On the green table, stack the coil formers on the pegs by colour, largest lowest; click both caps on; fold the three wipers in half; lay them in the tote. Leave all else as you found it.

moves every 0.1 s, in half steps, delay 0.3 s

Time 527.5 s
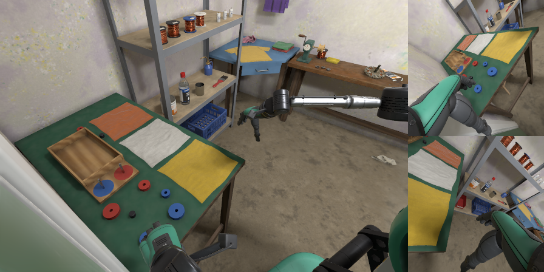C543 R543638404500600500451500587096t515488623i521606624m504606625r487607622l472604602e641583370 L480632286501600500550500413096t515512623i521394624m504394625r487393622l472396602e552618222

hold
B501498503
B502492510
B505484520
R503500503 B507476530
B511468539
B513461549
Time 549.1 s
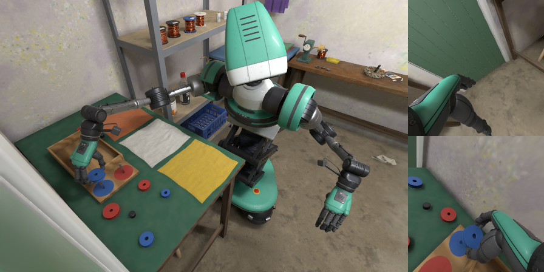C543 R400648356500600500462500408050t516515624i524580625m507579625r490543556l478542551e442629451 L616694343500600501558499581096t515512623i521394624m504394625r487393622l472396602e647673437

R495510503
R499512502
R502510501
R502508501
R500506500
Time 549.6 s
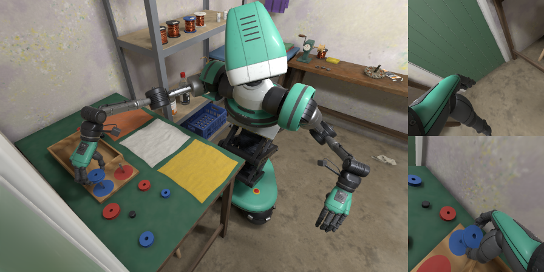C543 R399650357500600500462500408050t516515624i524580625m507579625r490543556l478542551e442629451 L616694343500600501558499581096t515512623i521394624m504394625r487393622l472396602e647673437

R500506500
R500506500
R502504501
R502504501
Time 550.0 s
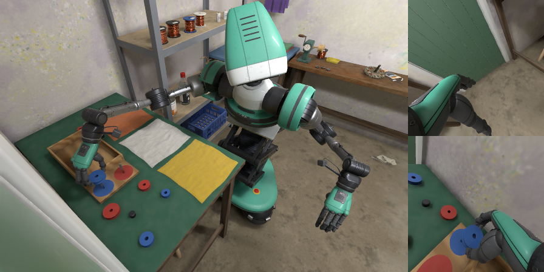C543 R399651357500600500462500408050t516515624i524580625m507579625r490543556l478542551e442630451 L616694343500600501558499581096t515512623i521394624m504394625r487393622l472396602e647673437

R500506500
R500506500t501524495m499489498
R500506500
R502506501
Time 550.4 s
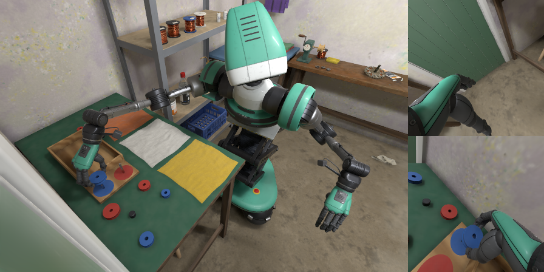C543 R399653357500600500462500408050t516515624i524580625m507579625r490543556l478542551e442631452 L616694343500600501558499581096t515512623i521394624m504394625r487393622l472396602e647673437

R500506500
R500506500
R500506500
R502508501
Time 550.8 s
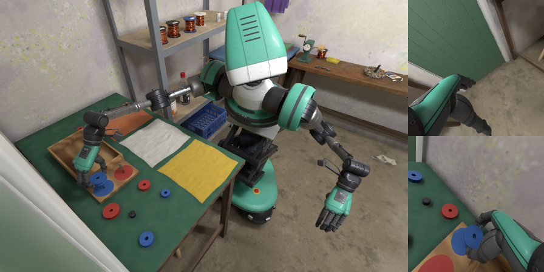C543 R399654357500600500462500408050t516515624i524580625m506580625r490543556l478542551e442632452 L616694343500600501558499581096t515512623i521394624m504394625r487393622l472396602e647673437

R502508501
R500510500
R499510502e496498505
R500510500
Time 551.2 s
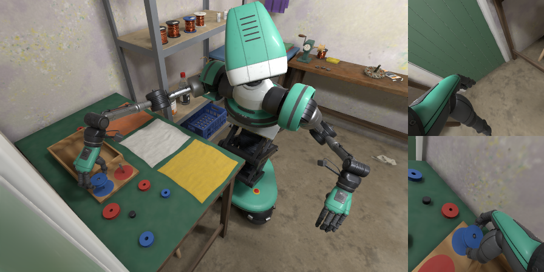C543 R399656357500600500462500408050t516515624i524580625m506579625r490543556l478542551e442633452 L616694343500600501558499581096t515512623i521394624m504394625r487393622l472396602e647673437

R499508502
R502510501
R502510501
R502512501
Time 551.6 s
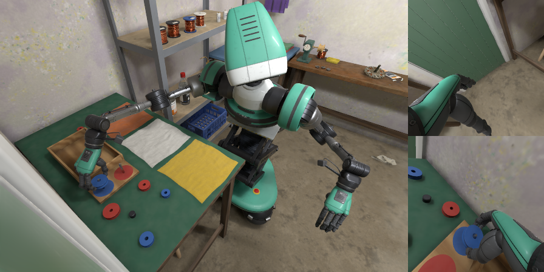C543 R399658357500600500462500408050t516515624i524580625m506579625r490543556l478542551e442633453 L616694343500600501558499581096t515512623i521394624m504394625r487393622l472396602e647673437

R500510500
R500510500
R500510500
R502510501
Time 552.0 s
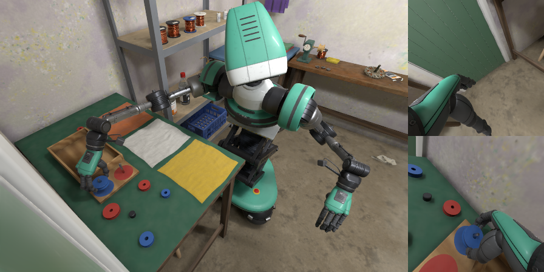C543 R399661357500600500462500408050t516515624i524580625m506580625r490543556l478542551e442634453 L616694343500600501558499581096t515512623i521394624m504394625r487393622l472396602e647673437

R502510501t500523495m501488497
R499510502
R499510502
R502510501
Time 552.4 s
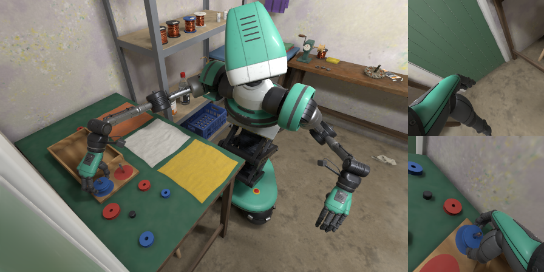C543 R399663357500600500462500408050t515515624i524580625m506580625r490543556l478542551e442635454 L616694343500600501558499581096t515512623i521394624m504394625r487393622l472396602e647673437

R502510501
R499508502
R499506502
R500504500t503523495
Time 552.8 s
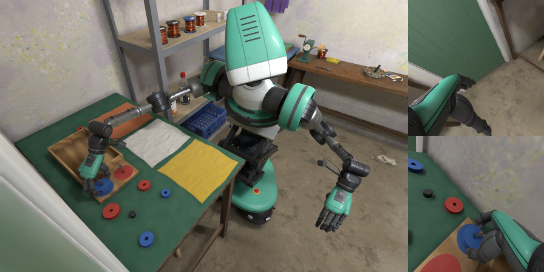C543 R399665357500600500462500408050t514515624i524580625m507580625r490543556l478542551e442636454 L616694343500600501558499581096t515512623i521394624m504394625r487393622l472396602e647673437

R502504501
R502504501
R500504500
R500498500
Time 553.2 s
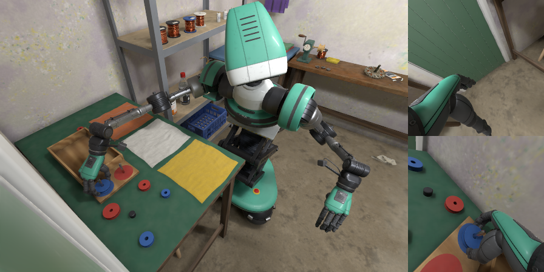C543 R399667357500600500462500408050t515515624i524580625m507580625r490543556l478542551e442637454 L616694343500600501558499581096t515512623i521394624m504394625r487393622l472396602e647673437

hold
hold
hold
hold
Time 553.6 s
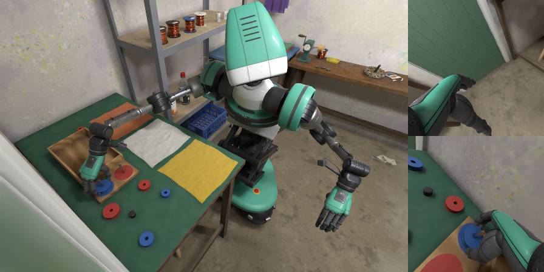C543 R399667357500600500462500408050t515515624i524580625m507580625r490543556l478542551e442637454 L616694343500600501558499581096t515512623i521394624m504394625r487393622l472396602e647673437

hold
Rt502521497i498488499m499489498
Rt501510499i499495500m500495499
Rt500499500i501500500m501500500
Ri500501500m501501500
Rt500499500i500502500m500502500
R502500501t500498500i500502500m500502500
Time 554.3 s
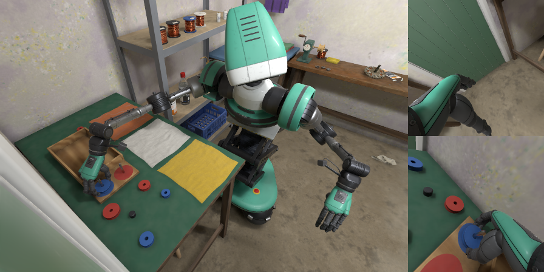C543 R399667357500600500462500408050t515515624i524580625m507580625r490543556l478542551e442637454 L616694343500600501558499581096t515512623i521394624m504394625r487393622l472396602e647673437

Rt500497500i500504500m500504500
Rt500494500i500505500m500505500r500498503l500498504
Ri500503500m499504500r500497504l500499503
Rt500497500r500498506l501498505
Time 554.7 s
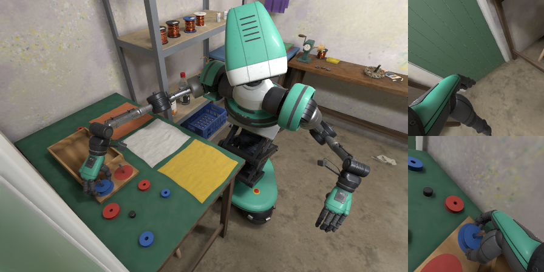C543 R399667357500600500462500408055t515513624i524583625m507582625r490543556l478542551e442637454 L616694343500600501558499581096t515512623i521394624m504394625r487393622l472396602e647673437

Ri499499500l501500503
Rl500500503
Rr500500502l500500502
Rr500500502
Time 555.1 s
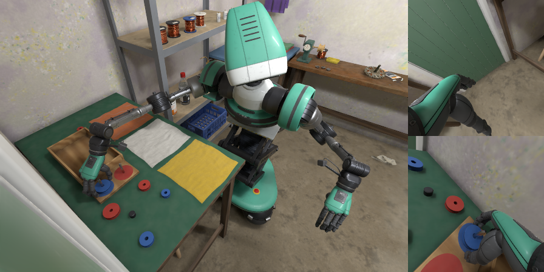C543 R399667357500600500462500408065t515507624i524587625m507587625r490540560l478540555e442637454 L616694343500600501558499581096t515512623i521394624m504394625r487393622l472396602e647673437

Rr500500502l500500501
Rr500500502l500500501
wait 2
R500488500
R500472500l501499501
R500448500m500499500
